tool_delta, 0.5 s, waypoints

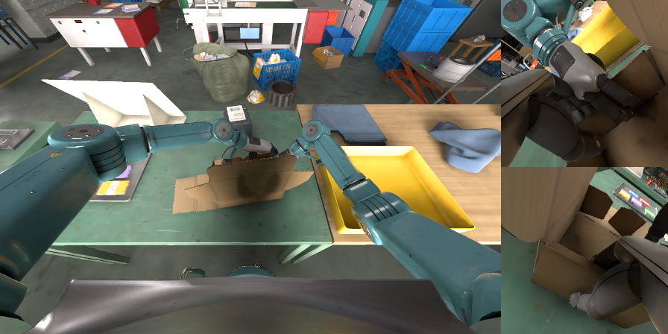R 104 549 332, 1 98 -20, -100 0 -6, 5, tips 15 38 123, 21 56 124, 4 59 123. L 53 502 381, 22 97 4, -96 23 -16, 32, tips 15 -23 124, 22 -70 125, 4 -70 125. Base. Head 0 54. Camera 1379, 0 81 58, 100 0 0

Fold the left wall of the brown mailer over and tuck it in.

R499499507500501500495t502513496i499491496m500497499 L501497486498500501499t500499500i501502500m500500500 B500500500 E499500
